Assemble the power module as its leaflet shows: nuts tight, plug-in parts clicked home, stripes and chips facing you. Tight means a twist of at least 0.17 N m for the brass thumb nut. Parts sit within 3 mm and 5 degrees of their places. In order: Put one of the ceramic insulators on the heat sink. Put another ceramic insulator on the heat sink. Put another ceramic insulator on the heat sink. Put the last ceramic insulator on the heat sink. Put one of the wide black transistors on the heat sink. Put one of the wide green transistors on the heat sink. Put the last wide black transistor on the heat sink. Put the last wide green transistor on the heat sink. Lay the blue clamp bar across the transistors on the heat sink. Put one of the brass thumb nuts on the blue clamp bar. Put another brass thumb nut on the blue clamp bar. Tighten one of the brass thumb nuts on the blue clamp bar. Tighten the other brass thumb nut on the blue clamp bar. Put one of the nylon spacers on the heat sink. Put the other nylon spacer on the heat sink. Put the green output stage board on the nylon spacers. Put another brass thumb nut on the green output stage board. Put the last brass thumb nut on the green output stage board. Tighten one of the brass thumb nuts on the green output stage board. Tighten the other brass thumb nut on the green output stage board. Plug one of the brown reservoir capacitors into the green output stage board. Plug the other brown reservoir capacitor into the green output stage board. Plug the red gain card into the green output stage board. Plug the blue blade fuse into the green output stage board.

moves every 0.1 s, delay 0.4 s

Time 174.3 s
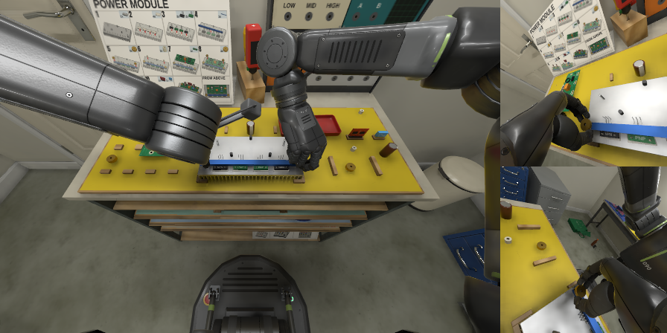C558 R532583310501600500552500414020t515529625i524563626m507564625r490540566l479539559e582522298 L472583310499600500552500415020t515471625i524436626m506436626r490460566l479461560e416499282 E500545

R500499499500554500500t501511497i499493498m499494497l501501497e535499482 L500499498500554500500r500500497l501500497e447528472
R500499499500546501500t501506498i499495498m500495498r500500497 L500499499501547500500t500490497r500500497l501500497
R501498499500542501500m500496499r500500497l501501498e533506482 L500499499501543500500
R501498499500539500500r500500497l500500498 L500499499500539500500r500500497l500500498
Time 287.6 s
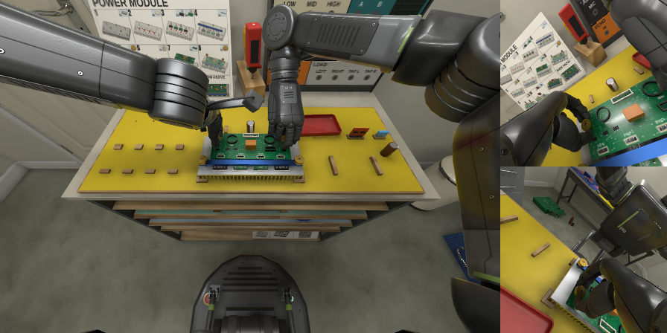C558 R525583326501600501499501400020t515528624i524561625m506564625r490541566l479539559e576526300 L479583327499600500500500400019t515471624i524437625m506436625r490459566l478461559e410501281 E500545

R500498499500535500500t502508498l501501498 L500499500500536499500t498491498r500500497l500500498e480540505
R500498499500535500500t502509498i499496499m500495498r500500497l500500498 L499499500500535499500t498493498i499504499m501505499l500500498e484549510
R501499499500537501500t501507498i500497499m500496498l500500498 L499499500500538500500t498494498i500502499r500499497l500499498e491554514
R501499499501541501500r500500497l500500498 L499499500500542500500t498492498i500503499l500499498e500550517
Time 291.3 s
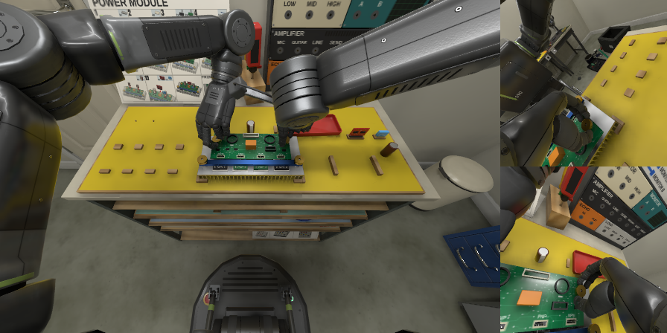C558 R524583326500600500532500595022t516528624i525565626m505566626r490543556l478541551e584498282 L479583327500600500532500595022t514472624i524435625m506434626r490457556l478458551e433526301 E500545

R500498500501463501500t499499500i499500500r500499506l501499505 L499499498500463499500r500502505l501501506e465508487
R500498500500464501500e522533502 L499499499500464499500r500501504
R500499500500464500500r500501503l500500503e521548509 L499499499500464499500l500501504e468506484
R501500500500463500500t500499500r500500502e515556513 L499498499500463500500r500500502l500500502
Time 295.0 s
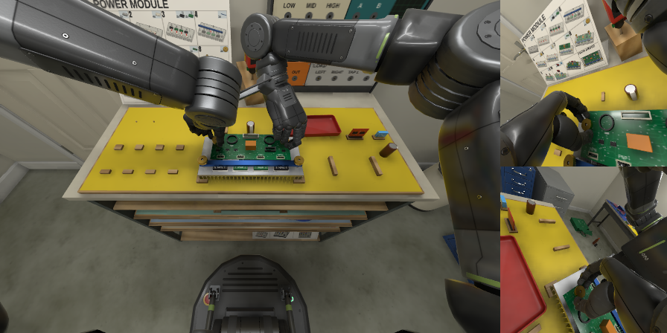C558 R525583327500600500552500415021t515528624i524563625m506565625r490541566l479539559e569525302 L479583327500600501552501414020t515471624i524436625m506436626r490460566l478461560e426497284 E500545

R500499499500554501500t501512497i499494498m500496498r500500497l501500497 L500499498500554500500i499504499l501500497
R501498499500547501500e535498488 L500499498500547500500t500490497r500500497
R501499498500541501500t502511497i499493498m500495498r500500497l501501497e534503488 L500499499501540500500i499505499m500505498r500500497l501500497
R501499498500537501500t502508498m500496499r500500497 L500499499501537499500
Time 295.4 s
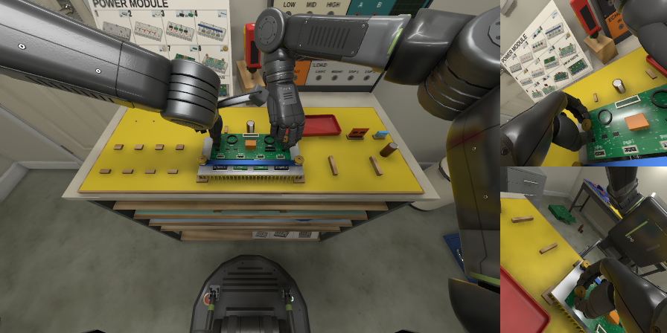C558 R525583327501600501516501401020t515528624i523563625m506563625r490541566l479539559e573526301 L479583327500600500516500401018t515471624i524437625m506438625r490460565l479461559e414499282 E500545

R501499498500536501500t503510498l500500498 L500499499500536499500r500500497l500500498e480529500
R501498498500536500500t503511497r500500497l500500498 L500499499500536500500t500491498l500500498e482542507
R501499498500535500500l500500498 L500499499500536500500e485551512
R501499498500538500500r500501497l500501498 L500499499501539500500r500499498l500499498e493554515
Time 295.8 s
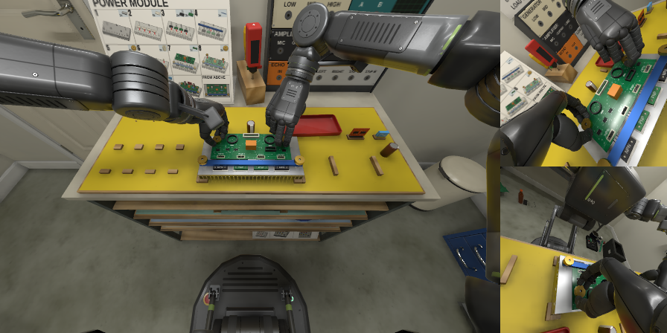C558 R525583327501600501448501414017t514530624i523562625m507562625r490541562l479540556e588526296 L479583326500600500449500414017t516469624i524437625m506437625r490460562l479461556e397509276 E500545

R501499498500542500500 L499499499501543500500e502547517
R501499497501546500500 L499499499500547500500
R501499497501547500500t504511497m499496498r499501499l500501499 L500500499500548500500t499491497r500499499l500499499
R500499497501546500500e498459476 L500499499500547500500
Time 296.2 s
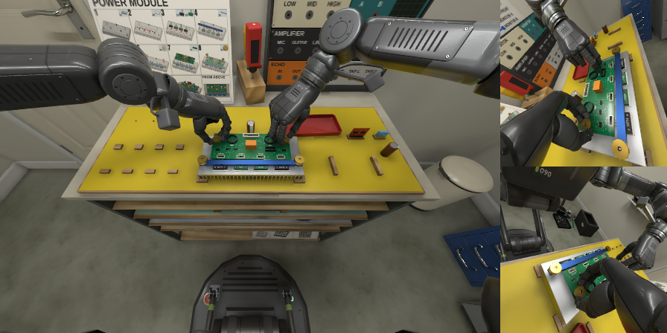C558 R525583326501600500412501452017t513530624i524562625m507562625r490540559l479540553e600524289 L479583326501600500413500451017t515469624i524437625m506438625r490460559l479461553e389524278 E500545

R500499497501538500500e485453480 L500499499500539500500
R500499497501528500500r500501499l500500499 L500499499501529500500r500499499l500499499
R499499498500522500500e470459488 L500499499501522500500
R500499498500521500500e469465490 L499499499500521501500
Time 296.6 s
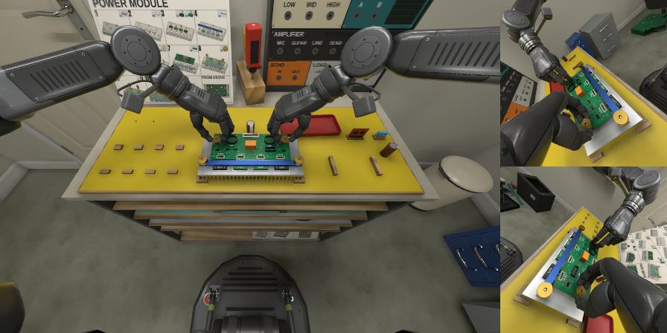C558 R525583326501600500401501515017t513530624i524562625m506562625r490541557l479541552e608516279 L478583327501600500401501514017t516469624i524437625m506437625r490459557l478459552e393540286 E500545

R500499498500520499500e478477493 L499499499500521501500
R500499497500521498500e485487497 L500499499500521500500
R500499498500522499500t505510497i499493498e486491499 L500499499501522500500
R499499498501524499500e490495502 L500499499501523501500
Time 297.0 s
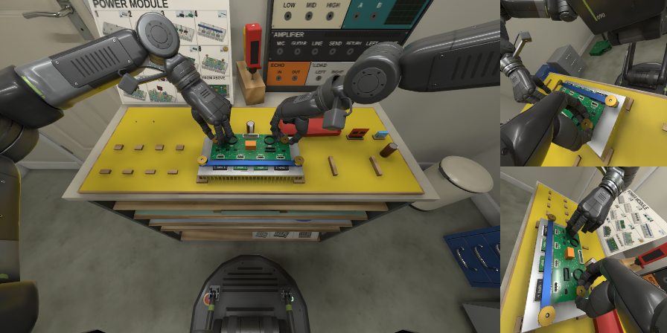C558 R525583326500600500416500554017t513530624i523562625m506562625r490542556l478542551e600498272 L478584327501600500416501554017t515469624i524437625m506437625r490458556l478458551e403542293 E500545

R499499498501525499500e497503506 L500499499500524501500
R499499498501524499500e501510511 L500499499500524500500
R499500498500531499500e500516518 L500500499500532500500e526492509
R499500499500544499500e493523529 L500500499501545500500e536474508
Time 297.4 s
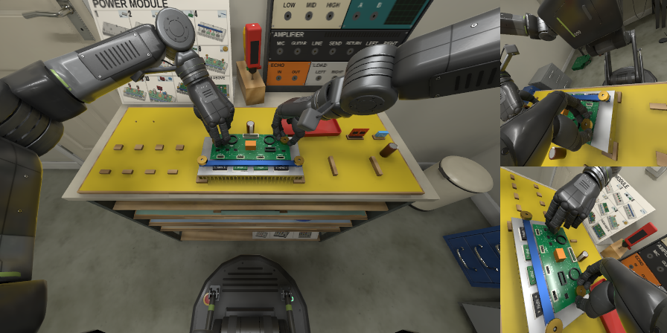C558 R525583326499600499439500579017t514530624i524562625m506563625r490543556l478542551e593491270 L478583327501600499439501580017t515469624i524437625m506437625r490458556l478458551e410542297 E500545

R499499499500554499500e476520534 L500499499501554501500e542459504
R499499499500558499500 L500499499501557501500e540459500
R498499499500546498500 L499499499500545500500e529473499
R498499498501523498500 L499499499500523500500
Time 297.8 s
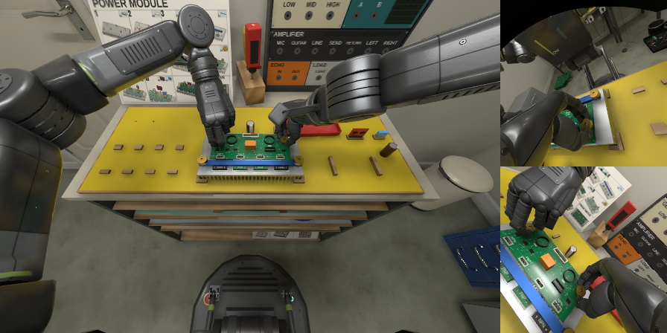C558 R525583326499600499474500597017t514531623i524563625m506563625r490543556l478542551e593494273 L478583327501600499475501597017t515469624i524437625m506437625r490458556l478458551e420541301 E500545

hold
R499499499500500499500t503510498i499491498
hold
hold
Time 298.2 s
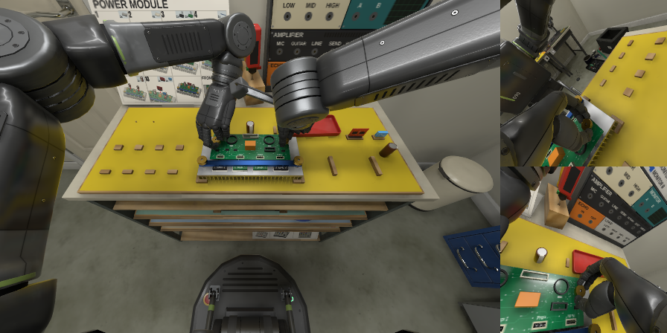C558 R524584327499600500547501588017t515530624i524563625m506562625r490543556l478542551e580497284 L479584327500600499547500588017t515469624i524437625m506438625r490458556l478458551e434526302 E500545

hold
L498500499
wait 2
R499499499500499499500t502507498i498493498m500497499 L499499499500499500500t501493498i500503499m500503499
R499499499500498499500t501502500i499498500m500499500 L499499499500498500500t500498500i500501500m500501500
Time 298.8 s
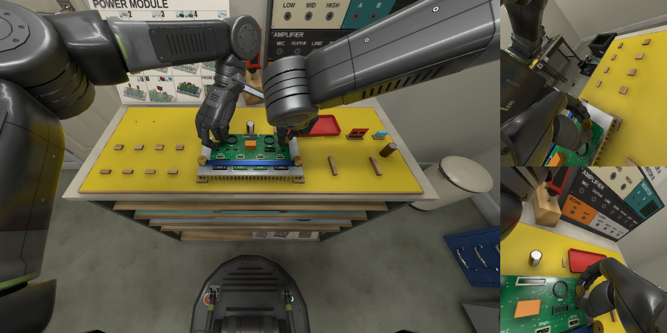C558 R524583326499600500552500585017t515531624i524563626m506562625r490543556l478542551e578497284 L479584327500600500552500586017t515469624i524437625m506438625r490458556l478458551e435525302 E500545

R499498499500497499500t500499500i500501500m500501500 L499499499500498500500t500501500i500499500m500499500
R499498499500493499500t500499500m500501500 L499498499500494500500t500501500i500498500m500499500
R499498499500475500500t500498500i500502500m500502500 L499498499500475500500t500502500i500498500m500498500e491502499
R500498499499455500500t500498500i500502500m500502500 L498499499500455500500t500502500i500497500m500497500
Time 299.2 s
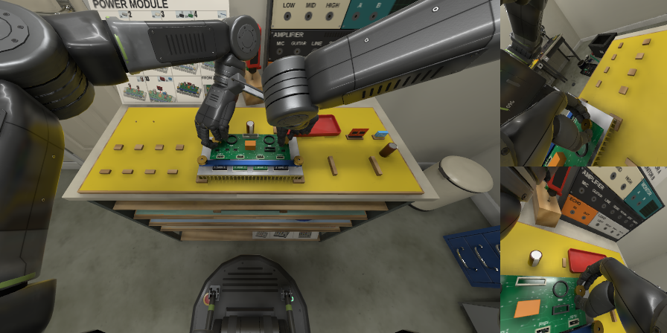C558 R524583326499600500552500585017t515531624i524563626m506562625r490543556l478542551e578497284 L478584327500600500551500586017t514469624i524438625m506438625r490458556l478458551e435526302 E500545

R501498498500445500500t500497500i500503500m500504500e555519485 L499498499500445500500t500503500i500497500m500497500e469501494
R500499498501445500500 L500498499500445499500
R500499499501452500500i500504500r500499502l500499501 L499498499500452499500t501501500i500498500m500498500r500500503l500502503
R500499499500458500500t500499500i500502499r500500504l500499504e529519490 L498499498500458499500r500501504l500501503
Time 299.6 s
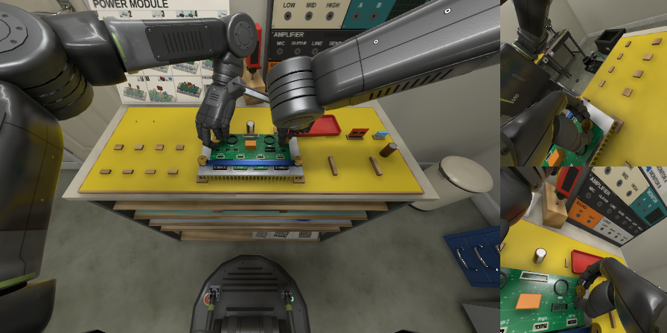C558 R524583326500600500537500593021t515529624i524565626m506564625r490543556l478542551e583498283 L478583327500600500537501593021t514472624i524436625m506436625r490458556l478458551e433526302 E500545

R500499500500463501500r500499503l500499503 L499499499500462499500i500499500r500500505l501502506e465506487
R500499500500464501500i500499499r500498506l501499505e521528500 L500498499500464499500t500501500r500500504l501500504e466511487
R500499500500464500500l501499504e521543507 L500499499500464499500r499500504l500500503
R501499500500464500500r500499505l501499504e517553512 L500499498500464500500l500500502
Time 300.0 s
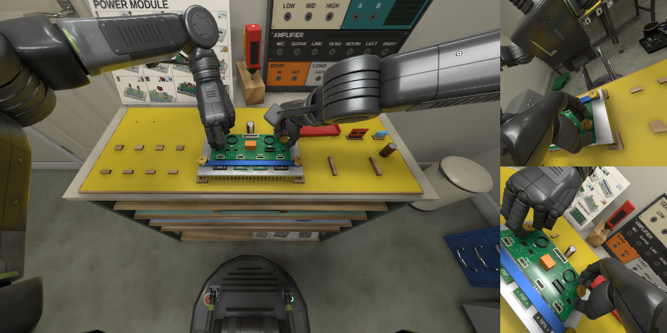C558 R524583326501600500463501593027t515526624i524568626m506568625r490542556l478541551e603506277 L478584327500600500463500593027t514474624i524433625m506433625r490458557l478458551e419527299 E500545

R501500499500461500500m501500500r500500502e510557515 L499499498500461500500r500500502
R501499499500456500500r500500502l500500502e499555519 L500498499501457500500m501499500r500500501
R501500499500453500500e487542522 L500499499501455499500r500501501l500500501
R500499499500454500500 L500498498500455499500r500501501
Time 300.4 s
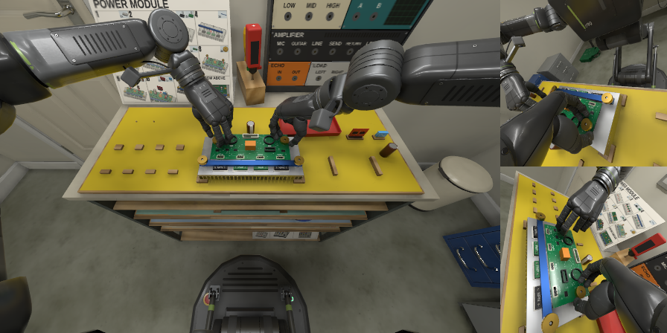C558 R524583326500600500421501561028t515526624i524569625m506568625r490540563l478540556e612517277 L478583327500600500421501561028t515475624i524432625m506432625r490458563l478460557e405529293 E500545

R499499499500456500500 L500498498500456499500e496466478
R500499500500460500500 L500498499500461499500r500501501l501501501
R500499500500469500500 L501498499500469499500
R500499500501475500500 L501499499500475500500e525458489
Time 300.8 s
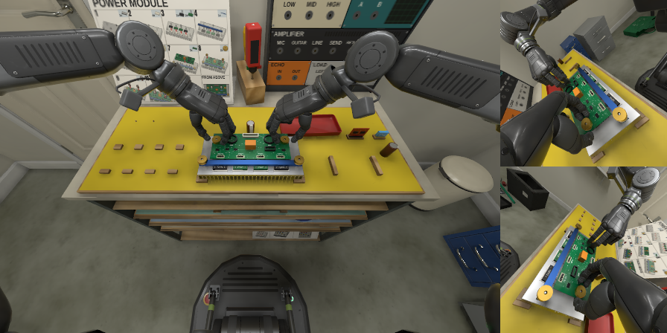C558 R525583326501600500400501504028t515526624i524569625m507568625r490540566l478539559e612539284 L478583327500600500400500504029t515475624i524432625m506431625r490458564l478460558e395523283 E500545

R500499499501478500500 L501499498500478501500
R500499499500479500500 L501498498500478500500e536459489
R500500499500479500500e481494510 L500499499500478500500e529472492
R500499500500477499500 L500499499500477500500e519485497
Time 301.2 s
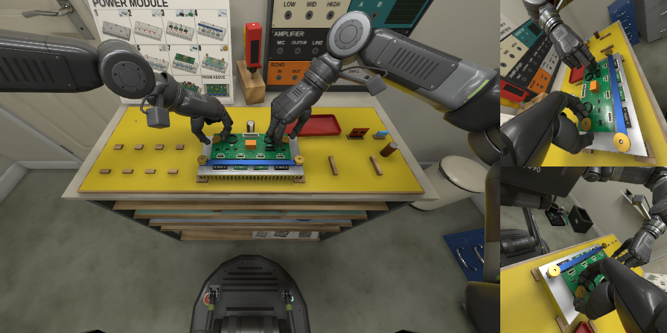C558 R525583326500600500411500454028t515526624i524569625m507568625r490540566l478539559e602543292 L478583327501600500411501455029t515475624i524432625m507431625r490460566l478461559e396508275 E500545

R500499500500475499500 L500499499500475500500e508497503
R499499500500475500500 L501499499500475500500e500507508
R500499499500476500500 L500499500500474500500e497512512
R500499499501469499500e475493509 L500499500500468500500e500517518
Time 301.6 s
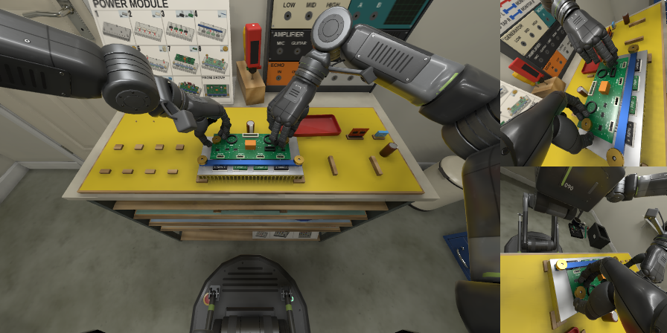C558 R525583326499600500433500426028t515526624i524569625m507568625r490540566l478539559e595543297 L478583326500600500433501426029t515475624i524432625m507431625r490460566l479461560e408492270 E500545

R499499499501457499500e466476508 L501499500500456500500e507523528
R499499499500448500500e461461505 L501500499500448500500e526516531
R499498500500444500500e461457500 L501499499500443500500
R501498499500453500500e471469498 L502498499500453501500
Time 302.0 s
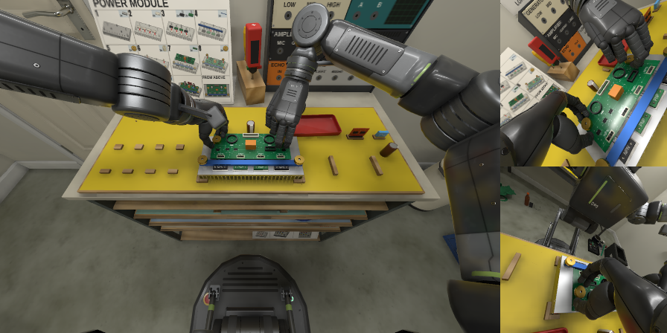C558 R525583327500600500464500407028t515526624i524569625m507568625r490540566l478539559e586542300 L478583326500600500463500407029t515475624i524432625m507431625r490460566l479461560e410493272 E500545

R501499498500475499500 L502499498500475501500
hold
hold
hold
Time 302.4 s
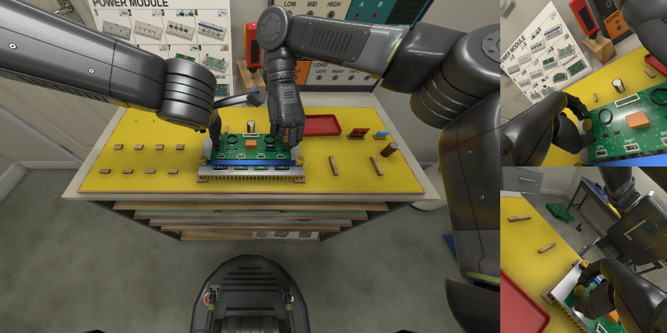C558 R525583327500600500533500406028t515526624i524569625m507568625r490540566l478539559e572528302 L479583327501600500533500406029t515475624i524432625m507431625r490460566l479461560e420497282 E500545

hold
hold
L501498499
hold
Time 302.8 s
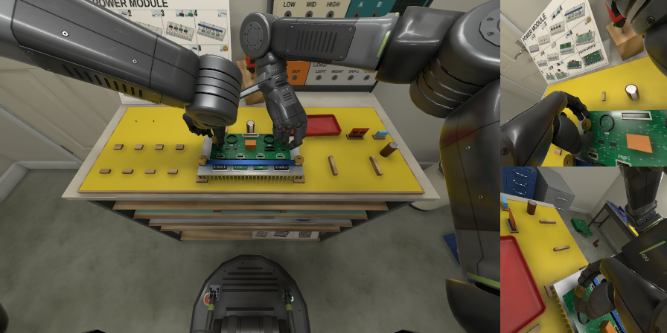C558 R525583327501600500553500415028t515526624i524569625m507568625r490540566l478539559e568525302 L479583327500600500553500415029t515475624i524432625m507431625r490460566l479461560e426497284 E500545

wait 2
R500499499500501501500t500504500i500496500m500495500 L500499499500501500500t500496500i500504500m500505500
R500499499500502501500 L500499499500502500500
R501499499500502500500t500504500i500496500m500495500 L500499499500502500500i500504500m500505500
R501499499500506500500t500504500i500496500m500495500 L500499499500506500500t500497500i500505500m500505500
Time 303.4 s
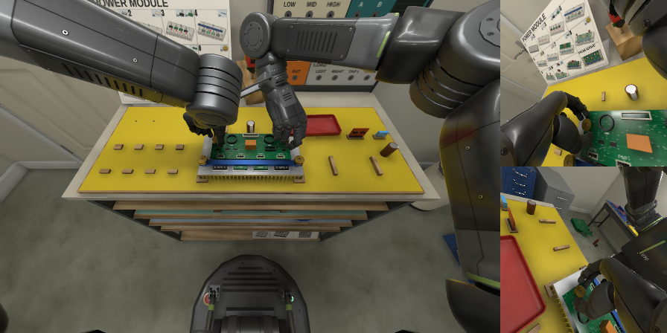C558 R525583327500600500553500415028t515526624i524569625m507568625r490540566l478539559e568525302 L479583327500600500553500415029t515475624i524432625m507431625r490460566l479461560e426496284 E500545

R501499499500525500500t500499500i500496500m500499500e508501499 L500500499500525500500t500497500m500505500
R501499499501545500500i500496500 L500500499500545500500t501500500i499500500m499500500
R500499499500555500500t501504499i499500500m500498499e529503494 L500499498500554499500t501496499i499502499m500501499r500500499l500500499e445517485
R500499499500554500500t502510498i499499499m499495498r500500498l501500499 L500500498500554499500t501491497i499504498m500503498r500500497l500500497
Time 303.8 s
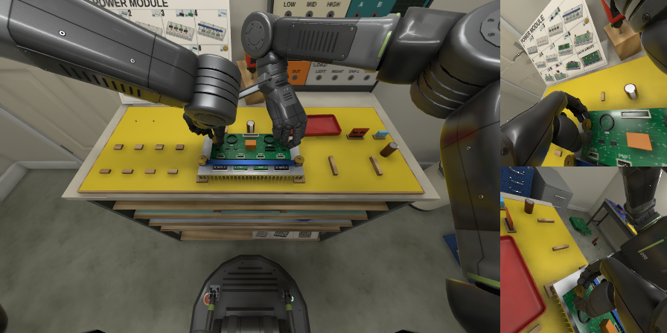C558 R525583326500600500550500414020t515529624i524564625m507564625r490540566l478539559e569525302 L479583327500600500550500414021t515472624i524436625m507436625r490460566l479461560e425497284 E500545

R501499499500548500500t502514497i499497499m499493498r500500497l501500497e534498489 L500499498501548499500t500490497i499506498m500504498l501500497e459519485
R501499498500541501500e533502489 L500499498501541500500r500500497
R501498498500537501500t501511497i499496499r500500497l501500497 L500498498501537500500t499493498r500500497l501499497
R501499498500535501500m500493497r500500497l501500498 L501499499500536499500i499506498m500505498e477529500
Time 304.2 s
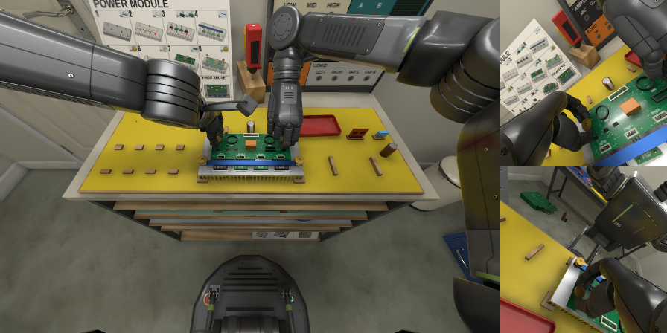C558 R525583327501600500489500401019t515528624i524562625m507563626r490540566l478539559e577526300 L479583327500600500490500401019t516471624i524436626m506438625r490460565l479461559e410501280 E500545

R501499498501534500500l500500498 L500498499500535499500r500500497l500500498e477545507
R500499498501534500500r500500497l500500498 L500499499500534500500t500494499i499505499m500504499r500499497l500500498e481551511
R501499498500536500500 L500499498500536500500l500500498e489554514
R501499498500541501500r500501497l500501498 L500499498500541500500t500495499i500504499m500503499r500499498l500499498e498557518
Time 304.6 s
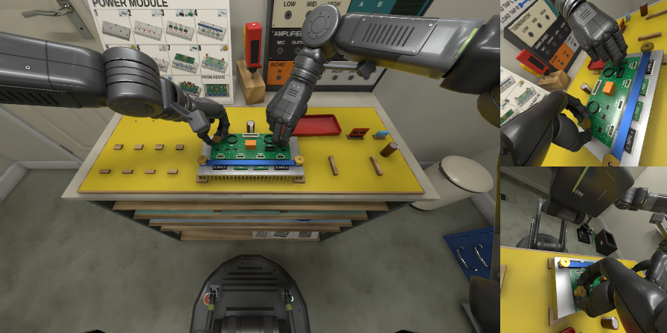C558 R525583326501600500440500420017t514530624i524562625m506563626r490540563l479539556e590526295 L479583326500600501441500420017t515469623i524436625m506437625r490460562l479461556e397507275 E500545

R501499498501544501500 L499499499500546500500r500499498e508550521
R501499498501546500500 L499499499500547500500t500494498m500504498l500499499
R500499498500547500500r500501499l500501498 L500499499501548500500t500493498i499505498m500505498r500499499l500499499
R500499498500543500500 L500499499501544500500r500499499e529508523
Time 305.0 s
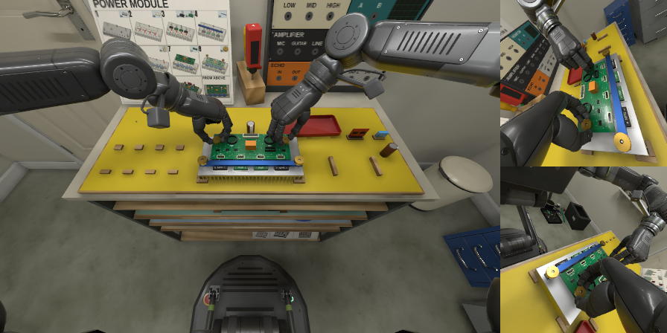C558 R525583326501600500406501466017t514530624i523562625m506563625r490540559l479539554e601523288 L479583326500600500406500465017t514470624i523437625m506437625r490459558l479460553e389527279 E500545

R500499498501532500500 L499499499500533500500t501493498l500499499
R500499498501524499500r499501499 L499499499500524500500r499499499
R500499498500521499500 L499499499500521500500i499505499
R500499498500520499500e473471492 L499499499500520501500
